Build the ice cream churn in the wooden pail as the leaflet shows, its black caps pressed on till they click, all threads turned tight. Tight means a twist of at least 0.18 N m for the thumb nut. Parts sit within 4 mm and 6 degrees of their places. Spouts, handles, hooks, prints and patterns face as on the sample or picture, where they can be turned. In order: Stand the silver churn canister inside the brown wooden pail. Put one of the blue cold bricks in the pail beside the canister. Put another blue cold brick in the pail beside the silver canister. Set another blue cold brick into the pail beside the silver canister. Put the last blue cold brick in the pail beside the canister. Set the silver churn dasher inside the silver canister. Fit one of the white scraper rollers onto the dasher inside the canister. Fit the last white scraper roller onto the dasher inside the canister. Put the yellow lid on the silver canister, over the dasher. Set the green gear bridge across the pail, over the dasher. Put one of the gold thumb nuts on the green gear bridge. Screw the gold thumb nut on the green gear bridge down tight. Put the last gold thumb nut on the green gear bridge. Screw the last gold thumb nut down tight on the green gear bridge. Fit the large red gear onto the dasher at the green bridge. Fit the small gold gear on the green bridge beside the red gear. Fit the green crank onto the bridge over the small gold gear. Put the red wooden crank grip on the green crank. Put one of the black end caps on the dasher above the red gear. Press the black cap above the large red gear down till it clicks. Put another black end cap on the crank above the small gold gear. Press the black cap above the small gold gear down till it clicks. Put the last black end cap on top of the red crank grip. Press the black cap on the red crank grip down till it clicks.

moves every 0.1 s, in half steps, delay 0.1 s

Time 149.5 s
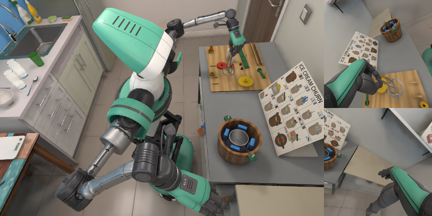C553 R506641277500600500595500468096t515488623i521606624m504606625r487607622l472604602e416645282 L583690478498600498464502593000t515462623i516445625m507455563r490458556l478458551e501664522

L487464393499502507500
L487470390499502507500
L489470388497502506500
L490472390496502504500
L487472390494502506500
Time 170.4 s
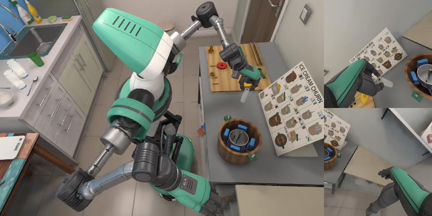C553 R505641277500600500595500468096t515488623i521606624m504606625r487607622l472604602e416646281 L578673392500600498401500512007t516468624i516438626m507455563r489458556l478458551e542628484

L477478386499496499500
L477476389499496499500e509472385
L477478389499496499500e499474384
L476484390499496499500e492482386
L476498396499496501500e490496393
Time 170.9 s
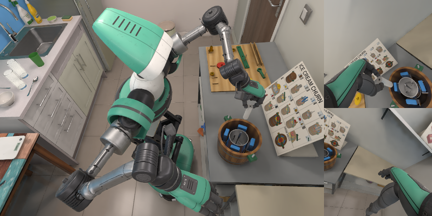C553 R506641277500600500595500468096t515488623i521606624m504606625r487607622l472604602e416645281 L573667364500600498400500509007t516468624i516438626m507455563r489458556l478458551e546620455

L485532424499496501500
L492564456
L498588484
L500592497e513528490
L500592503e513530490
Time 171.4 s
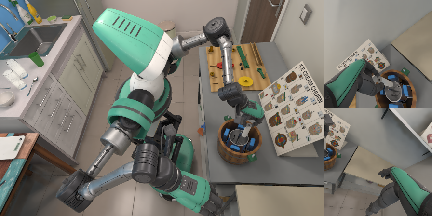C553 R505642277500600500595500468096t515488623i521606624m504606625r487607622l472604602e416646281 L570680349499600498400499506007t516468624i516438626m507455563r489458556l478458551e547623437

L499586501e513530496
L500572500
L500554500
L501532501
L499516501
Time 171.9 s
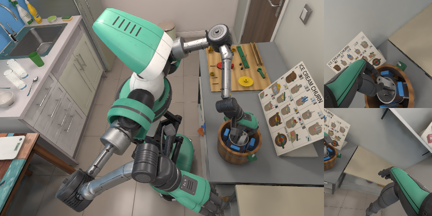C553 R505642277500600500595500468096t515488623i521606624m504606625r487607622l472604602e416646281 L570699350499600498400499506007t516468624i516438626m507455563r489458556l478458551e549631435

hold
hold
hold
hold
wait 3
Lt503489497r500499500
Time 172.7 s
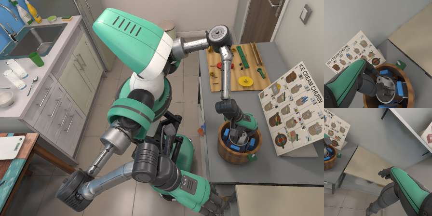C553 R505642277500600500595500468096t515488623i521606624m504606625r487607622l472604602e416646281 L570700350499600498400500506007t516468624i516438626m507455563r489458556l478458551e550632435

hold
L501502499
L503504497500500497500
L503506497
L500508497
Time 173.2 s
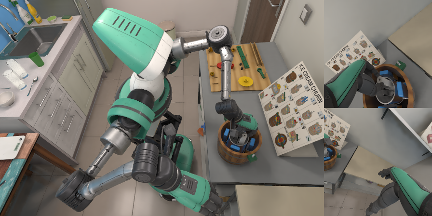C553 R505642277500600500595500468096t515488623i521606624m504606625r487607622l472604602e416646281 L570700349501600498400501506007t517468624i516438626m507455563r490457556l478458551e550632435

L500510497t500489496
L501512499
L501510499
L500508500
hold
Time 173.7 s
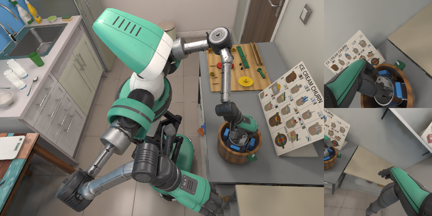C553 R505642277500600500595500468096t515488623i521606624m504606625r487607622l472604602e416646281 L571703349501600498400501506007t517468624i516438626m507455563r490457556l478458551e550633434

hold
hold
L499504501
L500508500
L500518500
L500524500
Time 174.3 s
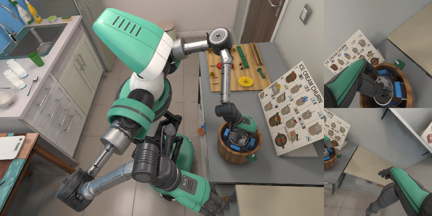C553 R505642277500600500595500468096t515488623i521606624m504606625r487607622l472604602e416646281 L571704349501600498400501506007t517468624i516438626m507455563r490457556l478458551e550634434

L499532501e501510493
L500532500e500508492
L500528500
L500522500
L500514500
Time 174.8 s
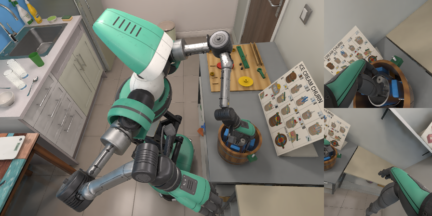C553 R505642277500600500595500468096t515488623i521606624m504606625r487607622l472604602e417646281 L571712349501600498400501506007t517468624i516438626m507455563r490457556l478458551e551636432

L500510500
L500504500
L499502501t500489497i501512496
hold
hold
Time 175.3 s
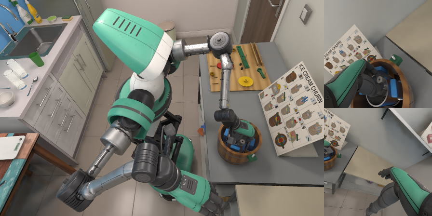C553 R505641277500600500595500468096t515488623i521606624m504606625r487607622l472604602e417646281 L571714349501600498400501506007t516468624i515438625m507455563r490457556l478458551e551638432

hold
L500500500t500494499i501506499
Lt501500500i500499500
Lt500501500
Lt500501500i500499500
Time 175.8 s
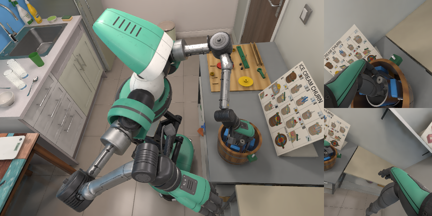C553 R505642277500600500595500468096t515488623i521606624m504606625r487607622l472604602e417646281 L571714349501600498400501506008t516470624i515437626m507455563r490457556l478458551e551638432

Lt500501500i500499500
hold
hold
hold
hold
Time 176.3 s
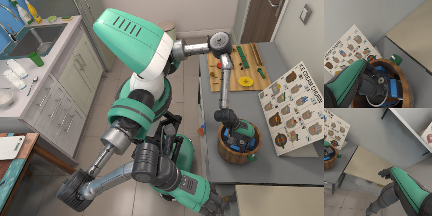C553 R505641277500600500595500468096t515488623i521606624m504606625r487607622l472604602e417646281 L571714349501600498400501506010t516471624i515436626m507455563r490457556l478458551e551638432

hold
L500492500i499499500
L500478500
L500454500i500499500m500500502r500501502l500501501
L500428503t499501500m500503504r500500504l501503503
L499420524500498500500t499505500i500495500m500501507r500501504l501502505e493456533
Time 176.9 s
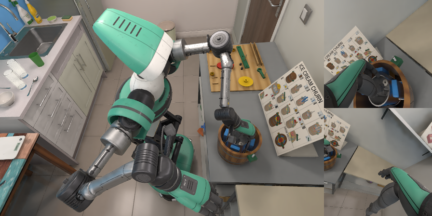C553 R506642277500600500595500468096t515488623i521606624m504606625r487607622l472604602e417646281 L571710349501600498400501507011t516471624i515435626m507455563r490457556l478459551e551636433

L502432558t499507500i500494500m500500504r501503504
L501460591500496500500m500500503r500503504l500500502
L501488610500496500500t500504500i500497500m500500502r500501504l500500502
L501506619500494500500m500500505r500499503e500494609
L501512622r500500502l501500502e493500610
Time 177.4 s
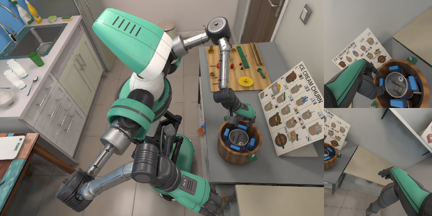C553 R505642277500600500595500468096t515488623i521606624m504606625r487607622l472604602e416646281 L570696364501600498400501504020t515478624i515429626m507457570r490460563l478461556e551629449

L501512622501494501500m500500502r500500502e486506612
L500510620m500499501l500500502e477512615
L501512622503494500500l500500502e469516615
L503512620e459524616
L503512620501494501500e449536618
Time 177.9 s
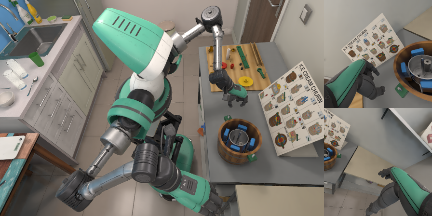C553 R505642277500600500595500468096t515488623i521606624m504606625r487607622l472604602e416646281 L570699394501600498400501500021t515479624i515428626m507456574r490460566l478461559e546630478

L504512622e435548618
L506510620501494501500
L508510617
L508512617503494500500
L513512619501494499500
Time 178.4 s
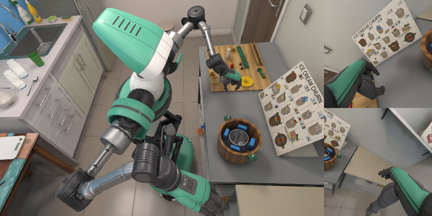C553 R505641277500600500595500468096t515488623i521606624m504606625r487607622l472604602e416645282 L571702424501600498400501496022t515479624i515428626m507456574r490460566l479461560e528643508

L514512620500494500500
L516512619501494501500
L517512620501494501500
L520512617
L523512617500496500500
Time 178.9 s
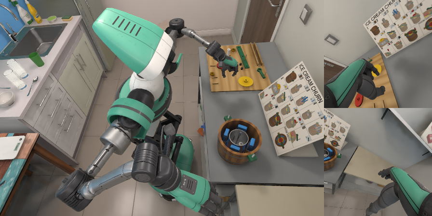C553 R505641277500600500595500468096t515488623i521606624m504606625r487607622l472604602e416645282 L574705454501600498400501492022t515479624i515428626m507456574r490460566l479461560e500665522

L524510616503494500500e428538502
L525510617503494500500e441534498
L528510614500496500500e456524496
L530512616500496500500e467514496
L531512614500494500500e480508497
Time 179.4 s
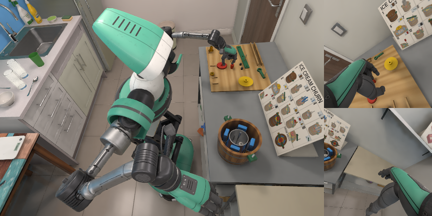C553 R505641277500600500595500468096t515488623i521606624m504606625r487607622l472604602e416646281 L580708483501600498401501488022t515479624i515428626m507456574r490460566l479461560e482675523

L531510614501494499500e490502499
L531510614501494499500e500500500
L531510614e506502500
L532512613501496499500e516496501
L531514609501496499500e521496501
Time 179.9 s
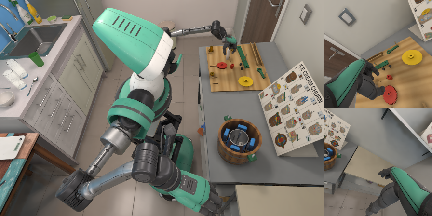C553 R505642277500600500595500468096t515488623i521606624m504606625r487607622l472604602e416646281 L587711512501600498401501484022t515479624i515428626m507456574r490460566l479461560e480676523

L528518600501494501500e524494501
L522522580
L516526558501496499500
L509522534
L503516517
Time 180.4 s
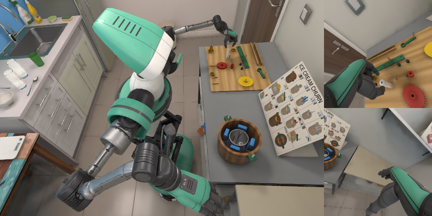C553 R506641277500600500595500468096t515488623i521606624m504606625r487607622l472604602e416646281 L594716535501600499402501480022t515479624i515428626m507456574r490460566l479461560e486674523

L501508504
hold
hold
hold
hold
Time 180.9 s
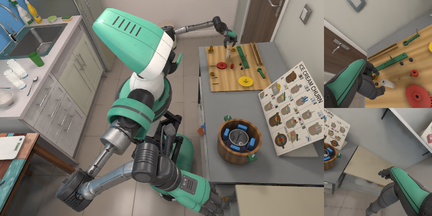C553 R505641277500600500595500468096t515488623i521606624m504606625r487607622l472604602e416646281 L594719537502600499402502480022t515479624i515428626m507456574r490460566l479461560e486674523

hold
L499504499
L499508499
L499514501
L499518501
L500520500
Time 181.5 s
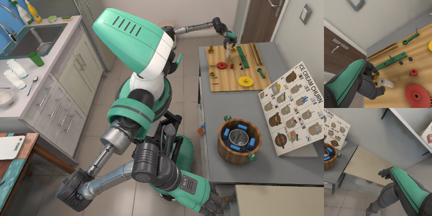C553 R505641277500600500595500468096t515488623i521606624m504606625r487607622l472604602e416646281 L594721537502600499402502480022t515479624i515428626m507456574r490460566l479461560e486674523

L500520500
L500516500
L500512500
L500508500
hold
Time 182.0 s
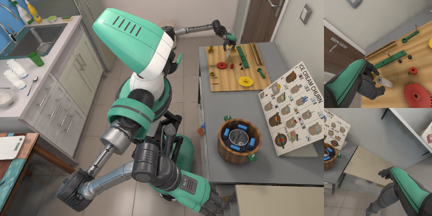C553 R505641277500600500595500468096t515488623i521606624m504606625r487607622l472604602e416646281 L594725537502600499402502480022t515479624i515428626m507456574r490460566l479461560e486674523

hold
Lt500497500i500504500
Lt500495500i500506500
Lt500495500i500506500
Lt500496500i500507500
Lt500496500i500506500
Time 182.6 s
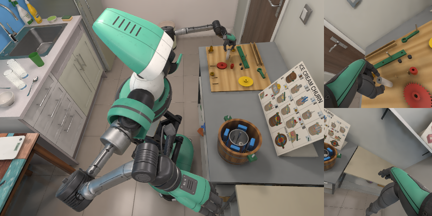C553 R505641277500600500595500468096t515488623i521606624m504606625r487607622l472604602e416646281 L594725537502600499402502480015t515474624i515433626m507456574r490460566l479461560e486674523

Lt500496500i501507500
Lt500496500i501507500
Lt500498500i501504499
Lt500494498i501507497m500500499r500500499l500500499
Lt501489497i502510496m500500497r500500497l501500497
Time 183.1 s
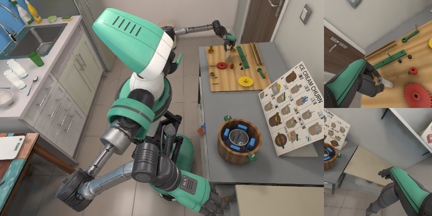C553 R505641277500600500595500468096t515488623i521606624m504606625r487607622l472604602e416646281 L594725537502600499402502480009t515472625i516439627m507456574r490460566l479461560e486674523

Lt501487496i502511496
Lm500500497r500500497l501499497
Li501512497m500500497r500500497l501499497
Li501512496m500500497
Lm500500497r500500497l500500498
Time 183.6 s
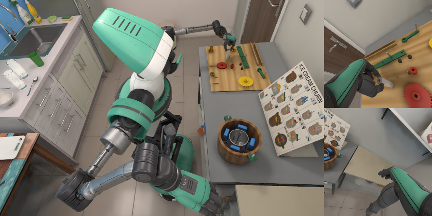C553 R505641277500600500595500468096t515488623i521606624m504606625r487607622l472604602e416646281 L594725537502600499402502480008t516470624i516439626m507456570r490460562l479460556e486674523

hold
Lm500500497r500499497l500500498
hold
L500492500
L500480497t501489497m500500497r500499498l500499499
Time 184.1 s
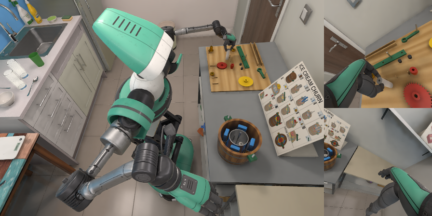C553 R505641277500600500595500468096t515488623i521606624m504606625r487607622l472604602e416646281 L594725537502600499402502480008t516471624i516440625m507456566r490459558l479460553e486674523

L497460486e497502500
L493442465e494502500
L489436439m500499499r499499499l500499499e492502500
L486444414e492500500
L483458397500498503500e494500500
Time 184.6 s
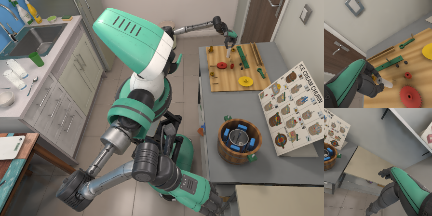C553 R505641277500600500595500468096t515488623i521606624m504606625r487607622l472604602e416646281 L593714529502600499402502480008t516471624i516440625m507455563r490458556l478459551e484674523

L482468390e496496501
L480476389e501496501
L480480389500500500500e510494501
L482480387500498500500e521490501
L482480387e528486502
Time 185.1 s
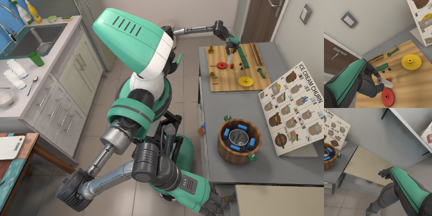C553 R505641277500600500595500468096t515488623i521606624m504606625r487607622l472604602e416646281 L588706501502600500402501479008t516471624i516440625m507455563r490458556l478458551e484674523

L483478388e537480502
L483480388e547476501
L482480387497498500500
L482480387
L482480387
